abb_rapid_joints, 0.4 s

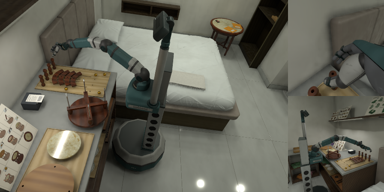R joints 16 59 53 13 57, 877 -192 972, 58 36 -73, 53 -85 0, 49, tips 15 15 124, 24 79 125, 7 79 125. Torso joints 591. Base. Camera -38 1192 2048, 4 -71 -71, -98 -16 11
MoveAbsJ [15.7,59.3,53.4,13.2,57.2], vmax, fine, tool0;
g_MoveTo 49.3;
Set_thumb [14.9,14.6,124.1];
Set_index [23.8,78.8,125.1];
Set_middle [6.5,79.1,125.2];
Set_torso [591.5];
Set_base [0.0,0.0,0.0];

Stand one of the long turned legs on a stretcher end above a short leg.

MoveAbsJ [14.6,60.6,56.9,8.3,57.2], vmax, fine, tool0;
g_MoveTo 49.7;
Set_thumb [15.0,14.3,124.2];
Set_index [23.8,79.0,125.1];
Set_middle [6.5,79.2,125.1];
Set_base [0.3,0.0,0.0];
